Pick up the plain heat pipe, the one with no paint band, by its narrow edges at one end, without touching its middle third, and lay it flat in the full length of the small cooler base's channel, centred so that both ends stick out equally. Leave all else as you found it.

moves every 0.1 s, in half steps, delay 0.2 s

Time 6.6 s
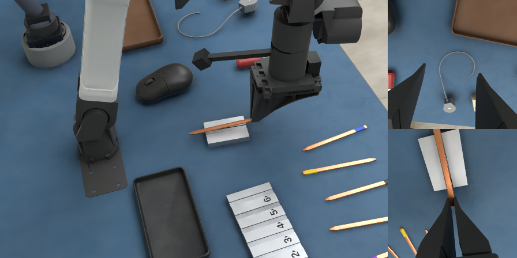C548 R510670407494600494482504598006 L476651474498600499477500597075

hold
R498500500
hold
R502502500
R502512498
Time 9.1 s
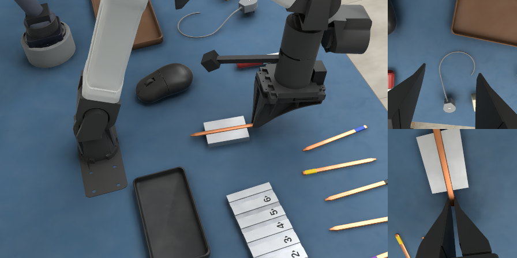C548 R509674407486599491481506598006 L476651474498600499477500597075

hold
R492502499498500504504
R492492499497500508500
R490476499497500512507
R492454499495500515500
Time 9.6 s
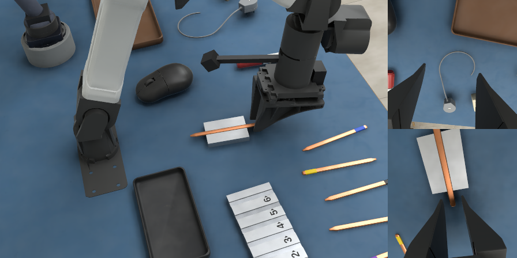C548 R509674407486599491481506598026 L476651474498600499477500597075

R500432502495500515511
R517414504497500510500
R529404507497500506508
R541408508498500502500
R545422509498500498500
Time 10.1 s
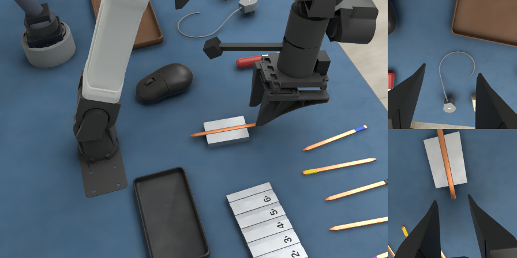C548 R511665408484598491481506598052 L476651474498600499477500597075

R529448507
R511474505
hold
hold
hold
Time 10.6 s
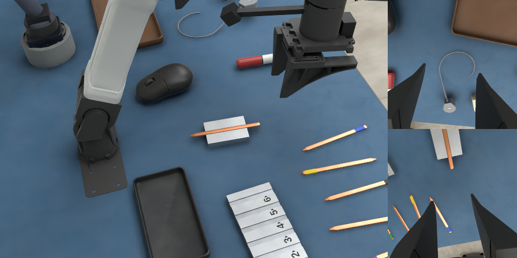C548 R519653409490599492481506598052 L476651474498600499477500597075

hold
hold
hold
hold
hold
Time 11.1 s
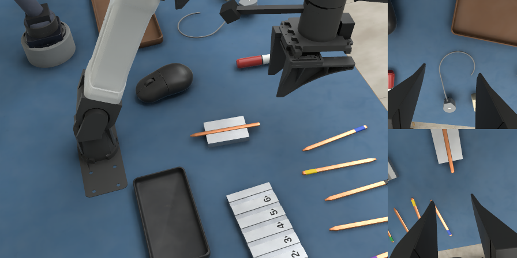C548 R518652409486599491481506598052 L476651474498600499477500597075

hold
hold
hold
hold
hold
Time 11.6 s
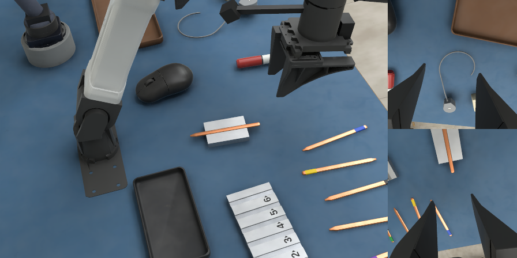C548 R518652409486599491481506598052 L476651474498600499477500597075

done
